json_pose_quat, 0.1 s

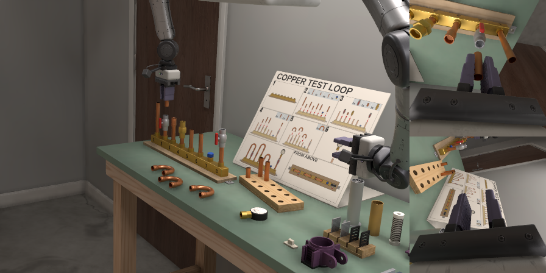R 104 -244 233, 0 100 -1, 0 1 100, 27. L 104 594 208, 0 0 -100, 0 100 0, 14. Base. Camera -902 -1077 586, 56 79 -26, 82 -57 5
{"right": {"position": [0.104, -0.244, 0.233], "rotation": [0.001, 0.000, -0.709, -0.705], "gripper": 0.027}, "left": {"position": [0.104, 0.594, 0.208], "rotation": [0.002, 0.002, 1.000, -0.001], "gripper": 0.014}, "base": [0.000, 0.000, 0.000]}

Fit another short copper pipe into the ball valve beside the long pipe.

{"right": {"position": [0.104, -0.245, 0.233]}, "left": {"position": [0.103, 0.597, 0.200], "rotation": [0.001, 0.002, 1.000, 0.000], "gripper": 0.000}}
